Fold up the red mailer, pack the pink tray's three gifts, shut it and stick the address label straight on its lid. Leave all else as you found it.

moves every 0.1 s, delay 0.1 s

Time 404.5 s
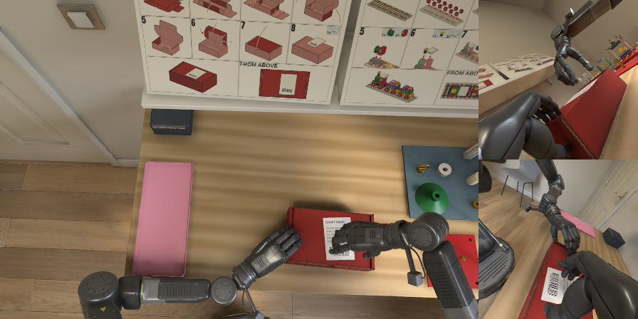C571 R573765277495599485402498518063t515513624i521600626m504583625r488584621l473580609e625735213 L534780284557565550444576466050t515486624i521421625m504421625r487420622l473418610e414761249

Rt500503500m500495500r500495500l500495500 Lm501504499
Rt500503500m500495500r500495500l500495500 Li500504500
Rt500503500m500495500r500495500l500495500
Rt500503500m500495500r500495500l500495500 Lt503497500
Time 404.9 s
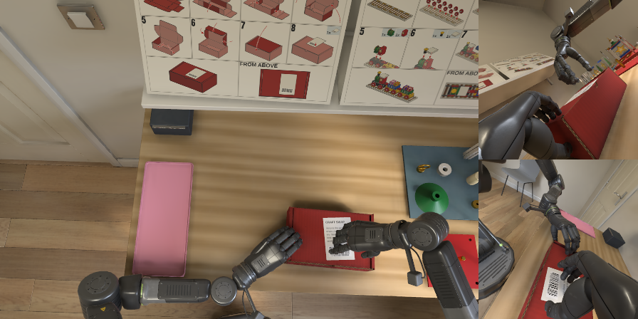C571 R573766277495599485402498518055t515517624i521600626m504576625r488577621l472573609e625735213 L534780284557565550444575466050t515485625i521421625m504421625r487420622l473418610e414760250

Rt500503500m500495500r500495500l500495500 Li500504500
Rt500503500m500495500r500495500l500495500
Rt500503500m500495500r500495500l500495500
Rt500503500m500495500r500495500l500495500
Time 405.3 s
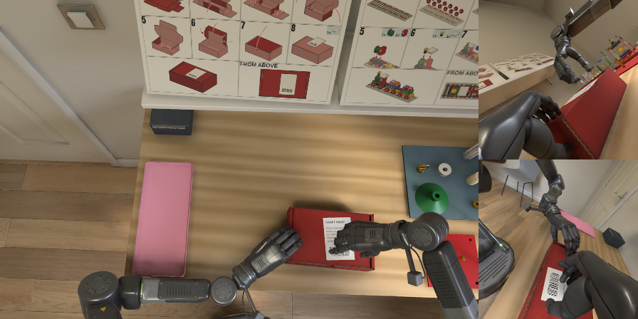C571 R573765277495599485402498518049t515521624i521600626m504569625r488570621l472567609e625735213 L534780284557565550444575466050t515486625i521421626m504421625r487420622l473418610e414760250

Rt500503500m500495500r500495500l500495500 Lt503497499
Rt500503500m500495500r500495500l500495500 Lm500504499
Rt500504500m500495500r500495500l500495500
Rt500504500m500495500r500495500l500495500 Lt502497500i500503500
